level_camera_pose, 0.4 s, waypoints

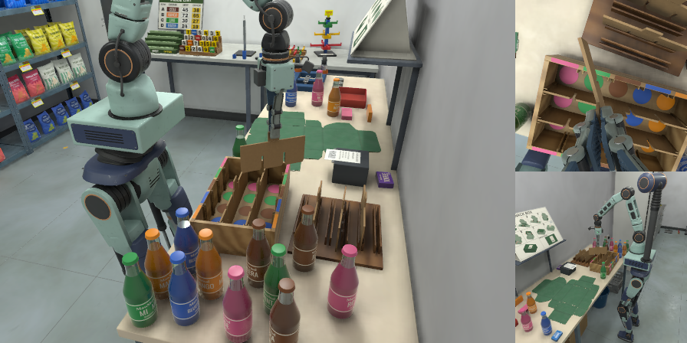R 42 401 878, 0 100 -1, 35 0 -94, 3. Base. Camera 655, 0 52 86, 100 0 0
R511600469500600499535500406003 B500500500

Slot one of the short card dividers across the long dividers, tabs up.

R498603483500600500492500400000
